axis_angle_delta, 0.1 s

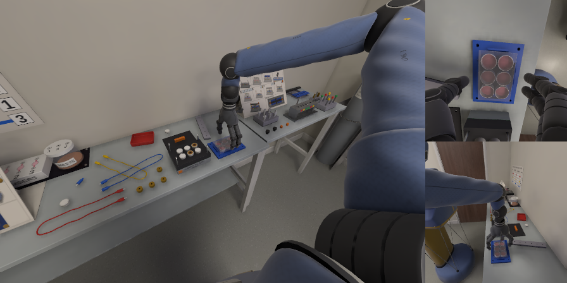R 676 -353 63, -1 -1 -100, -99 -12 1, 113, tips 0 -68 177, 15 67 178, -15 67 178. Base. Camera 133 -40 591, 69 -29 -66, -39 -92 0

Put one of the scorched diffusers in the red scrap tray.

position: 0.0 0.0 1.8; rotation: 0.02 0.02 1.00 2.8; gripper: 10.0; thumb: 0.0 0.4 0.0; index: 0.0 -1.2 0.0; middle: 0.0 -1.1 0.0
base: 0.0 0.0 0.0
